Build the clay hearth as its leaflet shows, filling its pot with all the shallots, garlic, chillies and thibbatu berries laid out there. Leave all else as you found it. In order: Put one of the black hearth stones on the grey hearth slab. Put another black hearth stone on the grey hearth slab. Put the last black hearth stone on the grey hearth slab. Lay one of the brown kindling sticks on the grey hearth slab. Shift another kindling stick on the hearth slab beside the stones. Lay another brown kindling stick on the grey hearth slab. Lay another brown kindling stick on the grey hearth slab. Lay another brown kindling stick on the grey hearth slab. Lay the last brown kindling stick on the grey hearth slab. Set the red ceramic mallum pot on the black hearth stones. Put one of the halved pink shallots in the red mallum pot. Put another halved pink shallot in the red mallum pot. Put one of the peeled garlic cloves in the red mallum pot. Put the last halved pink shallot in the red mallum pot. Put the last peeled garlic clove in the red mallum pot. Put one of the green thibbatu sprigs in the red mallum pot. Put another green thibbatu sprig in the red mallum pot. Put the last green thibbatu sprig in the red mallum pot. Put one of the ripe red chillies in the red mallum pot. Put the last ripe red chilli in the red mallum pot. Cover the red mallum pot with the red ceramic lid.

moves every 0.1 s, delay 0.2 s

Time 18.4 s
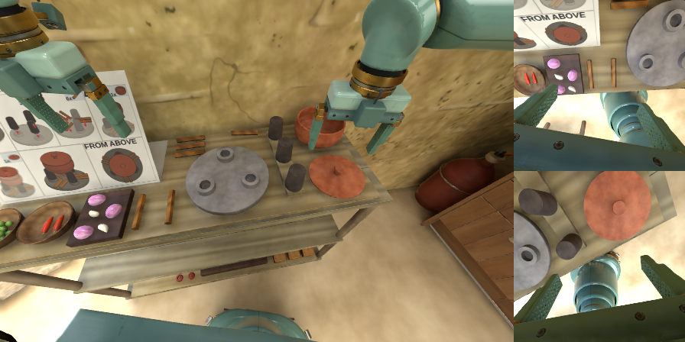C552 R545564317501600499599499489110e605506277 L429548313500600501599500489110e376502264 E506551

hold
R500500499 B502502505
B506508519
L499500500 B511515537
B515522551
B517527562
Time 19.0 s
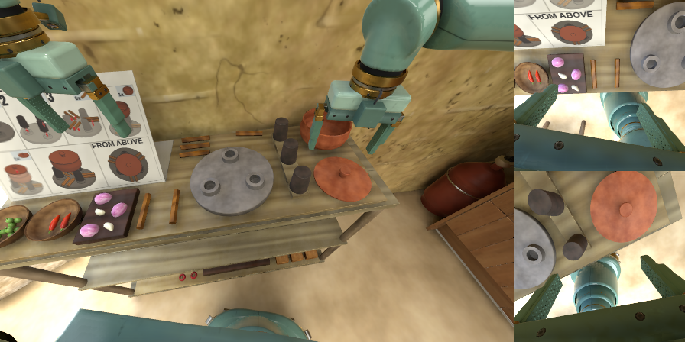C552 R545565317500600499599500489110e606506276 L429548313500600501599500489110e376502265 E506551

R499499500 B518528565
B517526561
B515522552
B511516537
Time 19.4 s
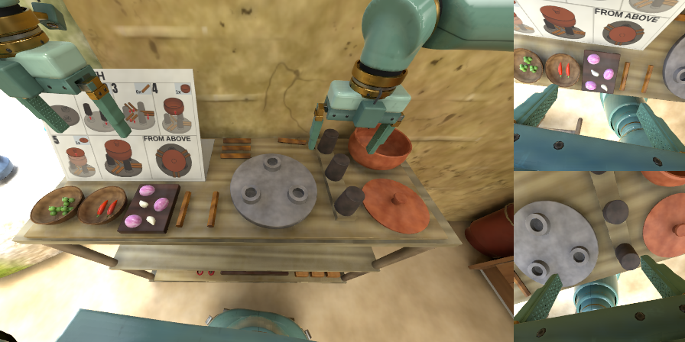C552 R545564317501600499599499489110e608506273 L429549313501600501599499489110e379502265 E506551

B507508520
hold
hold
hold
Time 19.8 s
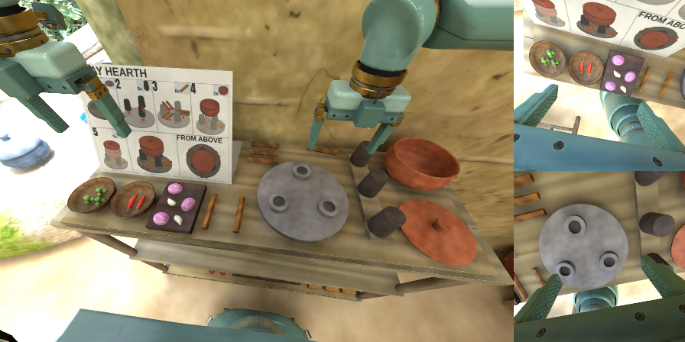C552 R545564317501600499599499489110e606506277 L429549313501600500599499489110e377502264 E506551

hold
hold
hold
hold
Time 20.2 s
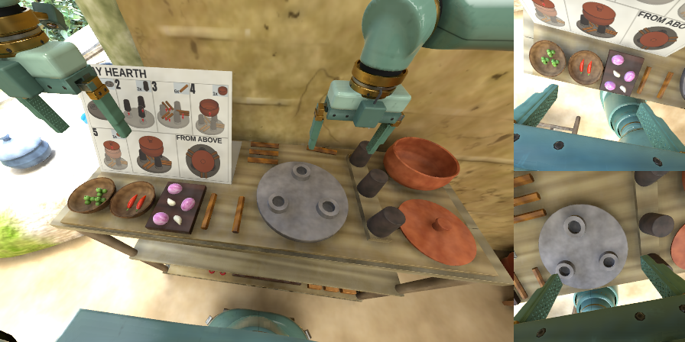C552 R545564317501600499599499489110e605506277 L429548313501600501599499489110e376502264 E506551

E498489
E495471
E493457
E494460
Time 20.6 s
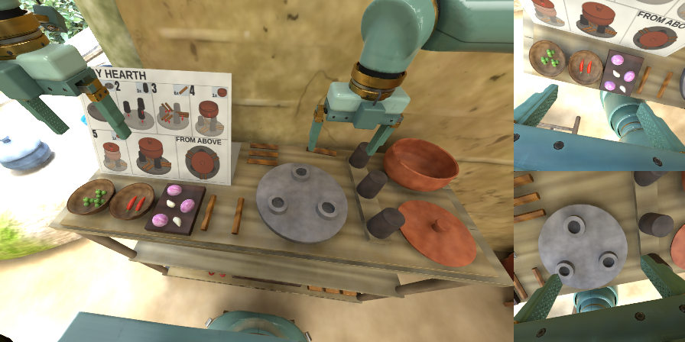C551 R545565317501600499599499489110e605506277 L429549312501600501599500489110e376503263 E506550

hold
hold
hold
hold
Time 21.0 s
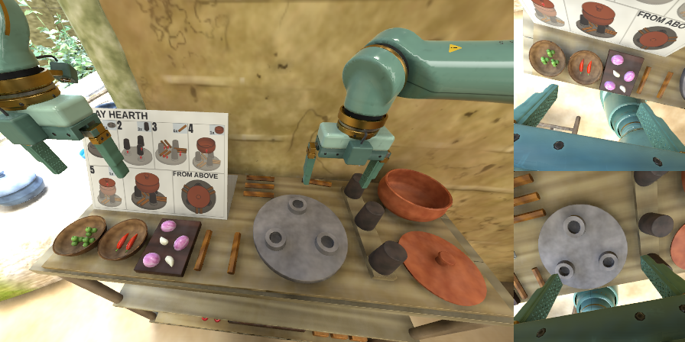C542 R542568316501600499600499491110e604509277 L427552308500600501600500492110e375506258 E505542

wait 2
R501500500500501500460
R508503506500505500460
R518508513500510500460
R531514523500518500500
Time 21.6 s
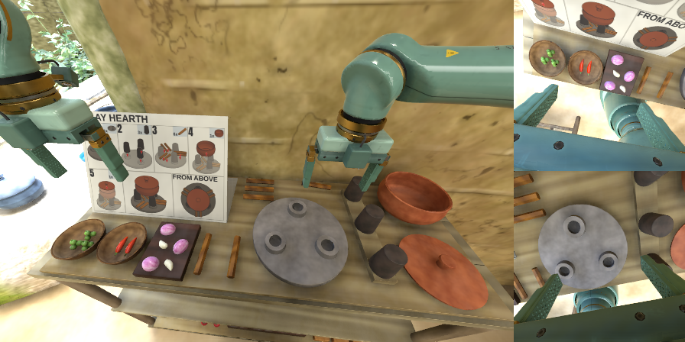C542 R542568316501600499600499491108e604509277 L427552308500600501600500492110e375506258 E505541

R540518530501524500500
R546520535501528500500
R549522537501530500500
R548522536501529500500
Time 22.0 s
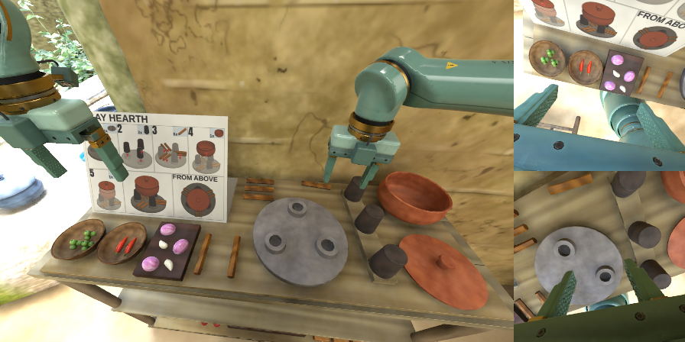C542 R551573323500600499596499473068e608514276 L427552308501600501600500492110e375506258 E505541

R545520534501527500500
R536515527501521499500
R526511519501515499500
R513505510501508499500
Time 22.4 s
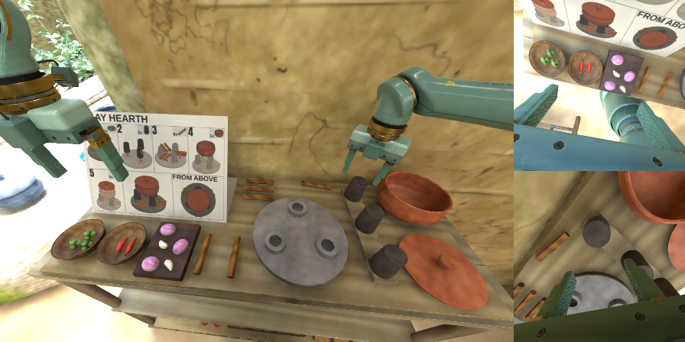C542 R571582337499600499577500436068e610521277 L427552308500600501600500492110e375506258 E505541

hold
hold
hold
hold
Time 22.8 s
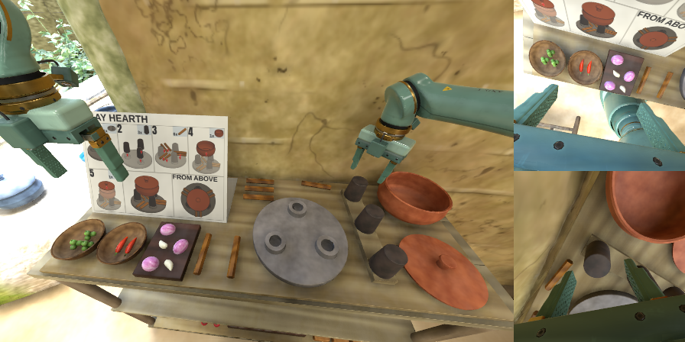C542 R580586344500600499564500423068e609523278 L427552308500600501600500492110e375506258 E505541

hold
R499498500
hold
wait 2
R498507499
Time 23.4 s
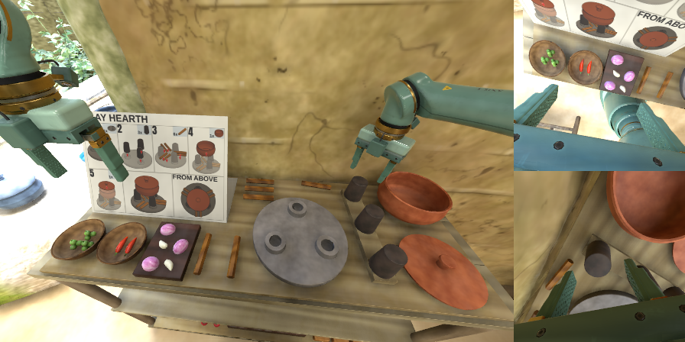C542 R580585345500600500564500423068e609523279 L427552308500600501600500492110e375506258 E505541

R496516499
R496526499
R497532499
R498529499
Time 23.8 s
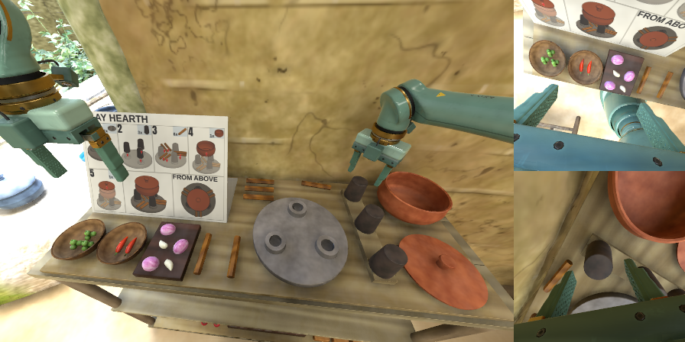C542 R579590345500600500564500423068e609524279 L427552308500600501600500492110e375506258 E505541

R499522499
R500511499
R500504499
hold
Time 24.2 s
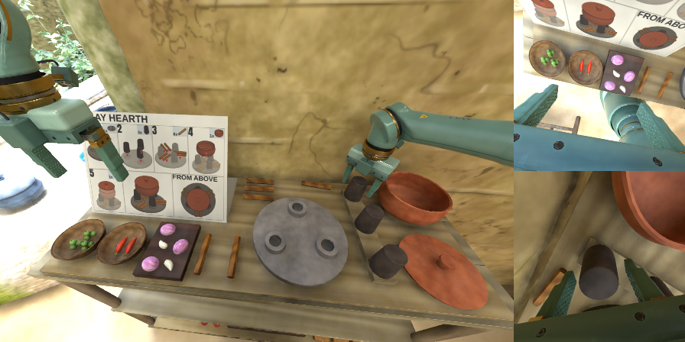C542 R578601344500600500564499423068e609530280 L427552308500600501600500492110e375506258 E505541

hold
R500499500500500500460
R500499500500500500460
R500499499500500500460
R500499499501500500490
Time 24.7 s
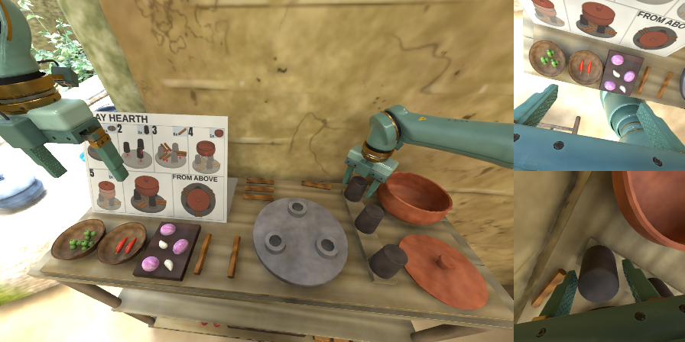C542 R578601344500600500564500423047e609531280 L427552308500600501600500492110e375506258 E505541

R500499499500500500490
R500499500500500500490
hold
hold
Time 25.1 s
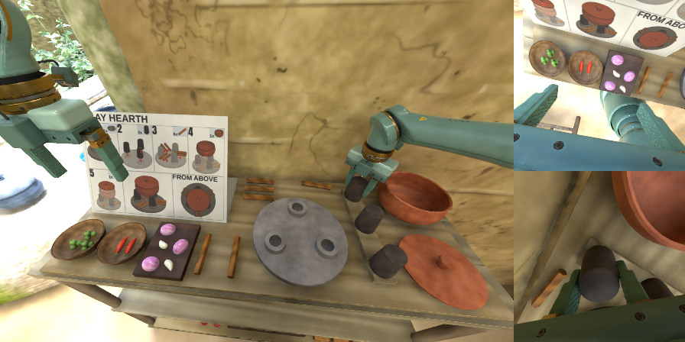C542 R578601344500600500564500423046e609531280 L427552308500600501600500492110e375506258 E505541

hold
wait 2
R499489499
R496480498
R486473495
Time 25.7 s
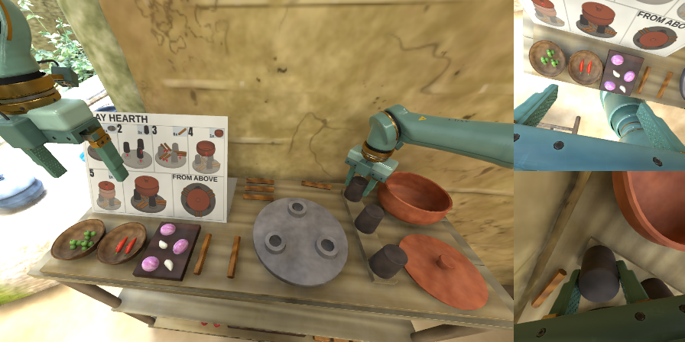C542 R578601344500600500564500423046e609531280 L427552308500600501600500492110e375506258 E505541

R473473491
R458480487
R447490484
R442496482500500501500
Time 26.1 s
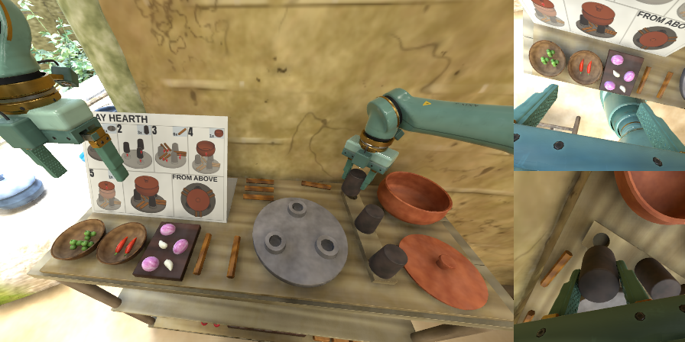C542 R572592343500600500564500423046e608526280 L427552308500600501600500492110e375506258 E505541

R441497481
R444498481
R448499483
R459501487
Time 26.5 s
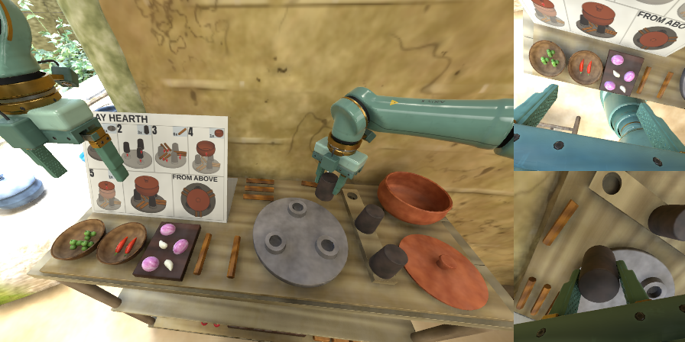C542 R547590335500600500564500423046e601524284 L427552308500600500600500492110e375506258 E505541

R472502491
R486501495
hold
hold
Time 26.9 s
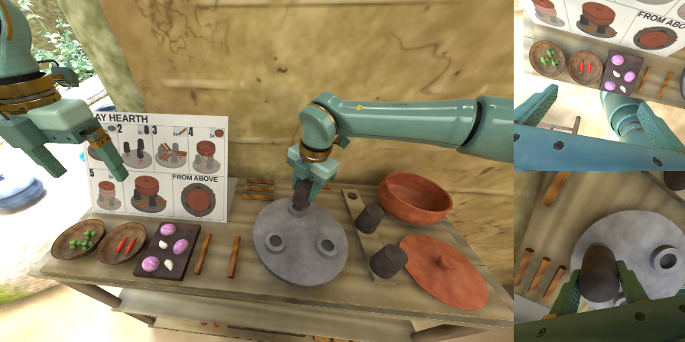C542 R532590330500600500564500423046e592524289 L427552308500600501600500492110e375506258 E505541

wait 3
R500501499
R499503498
R498504498
R498504498
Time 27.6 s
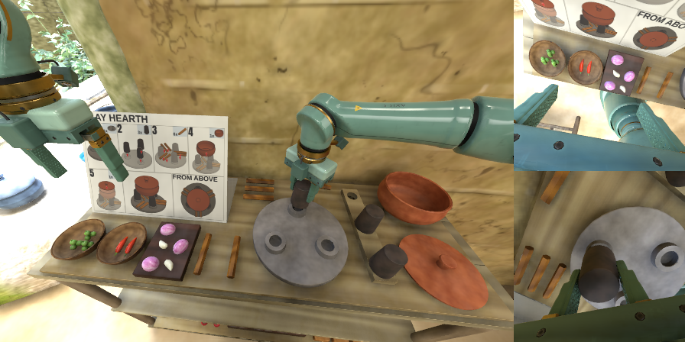C542 R531591330500600500564500423046e591525290 L427552308500600501600500492110e375506258 E505541

R499504499
R500504499
R501505500
R500505499
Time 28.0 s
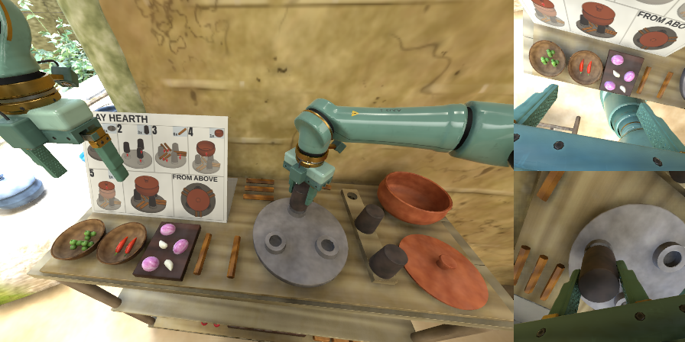C542 R530593329500600500564500423046e591526290 L427552308500600501600500492110e375506258 E505541

R500505499
R500504499500500500515
hold
hold
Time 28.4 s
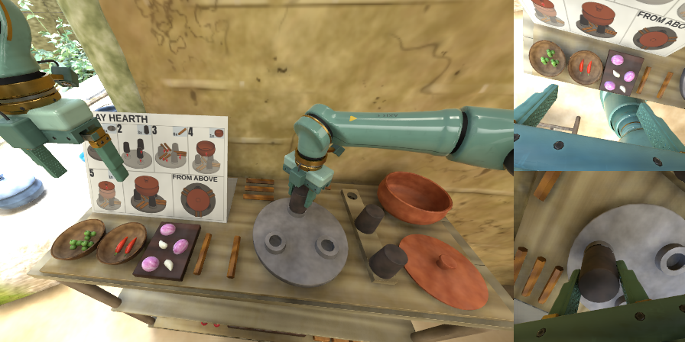C542 R530596329500600500564500423046e591527290 L427552308500600501600500492110e375506258 E505541

R500500499
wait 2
R500488500
R501476500500500500506
R507465498500501500500
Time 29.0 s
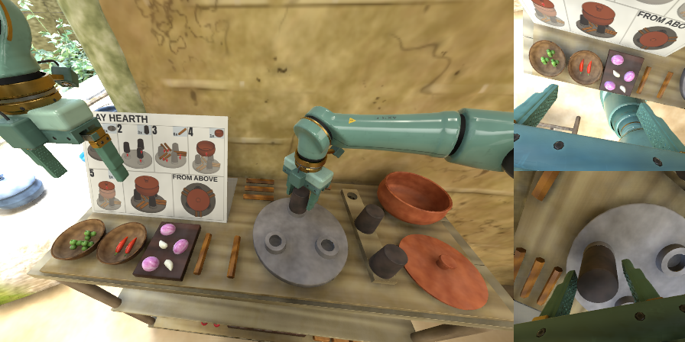C542 R530596329500600500564500423061e591528290 L427552308500600501600500492110e375506258 E505541

R516463495500502500500
R533474491500505500500
R549491486499508500500
R559502484499510500500
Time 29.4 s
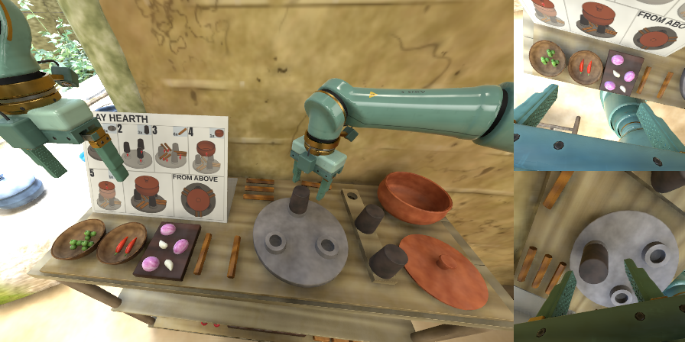C542 R535582328500600501562501422067e594521288 L427552308501600501600499492110e375506258 E505541

R562506483500510500500
R563507482500510500500
R558507483499509500500
R547506487499507499500
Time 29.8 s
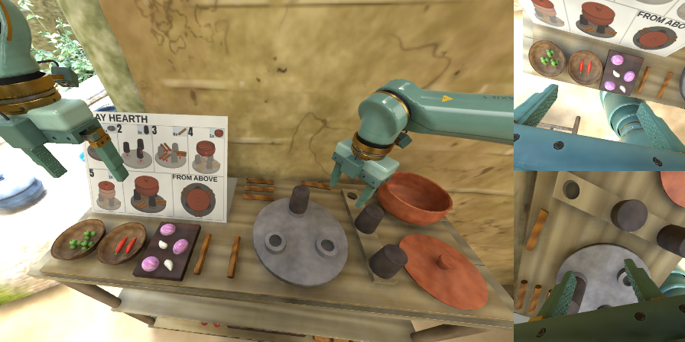C542 R556583323499600501552501415067e612520275 L427552308501600500600499492110e375506258 E505541

R533504490499505499500
R517502495500503499500
hold
hold
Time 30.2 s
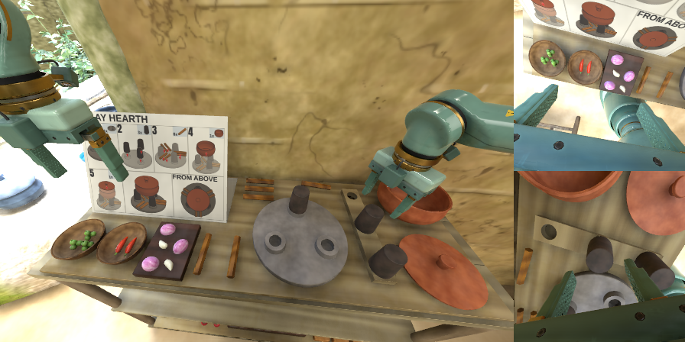C542 R576585317499600500543500410067e624523263 L427552308501600501600499492110e375506258 E505541

hold
R498516500
R496533500
R497539500
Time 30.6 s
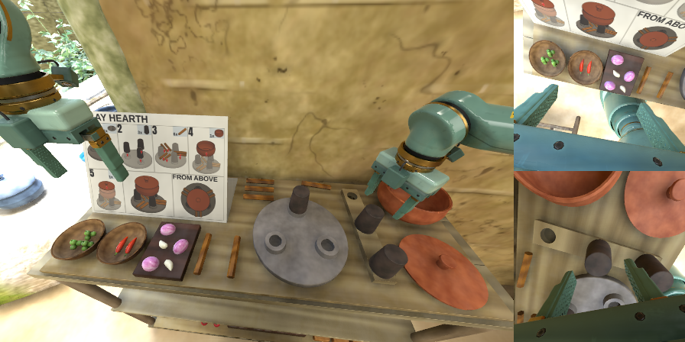C542 R577585317500600500542500409067e624523262 L427552308501600501600500492110e375506258 E505541

R499534500500500500500
R500519499
R500506499
hold
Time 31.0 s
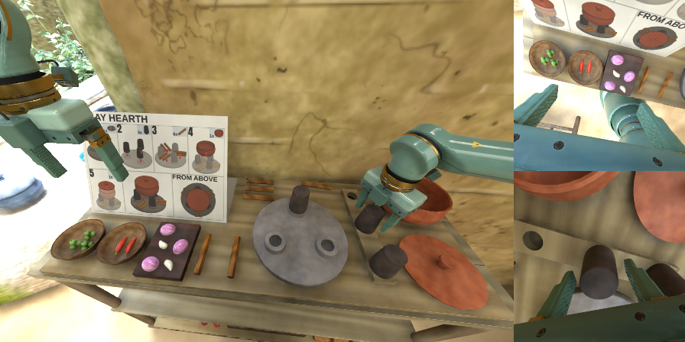C542 R576601317500600500542500409067e624530264 L427552308500600501600500492110e375506258 E505541

hold
R500500499500500500460
R500500499500500500460
R500500500500500500460
R500499500500500500490
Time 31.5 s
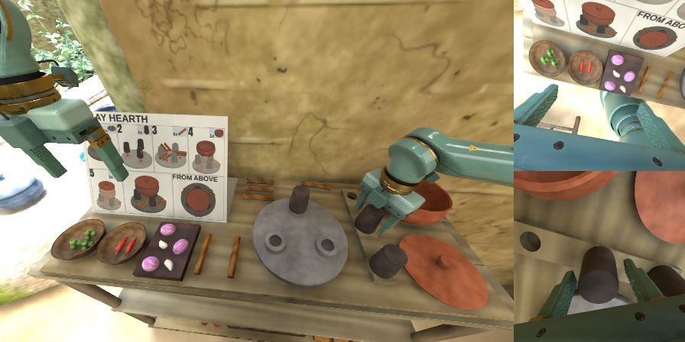C542 R576601317500600500542500409066e624530264 L427552308500600501600500492110e375506258 E505541

R500499500500500500490
R500499500500500500490
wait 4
R499490499
R496480498
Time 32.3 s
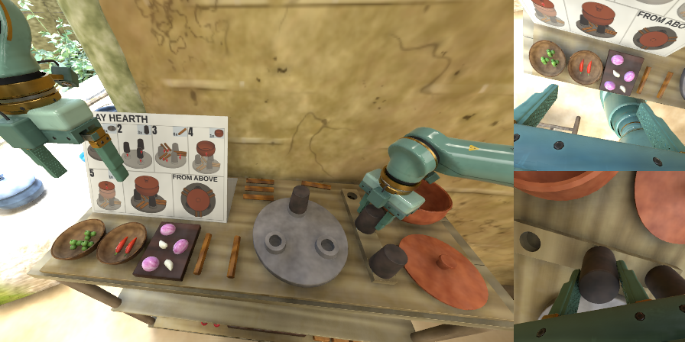C542 R576601317500600500542500409047e624530265 L427552308500600501600500492110e375506258 E505541

R487472493
R476472486
R462479479
R452489474
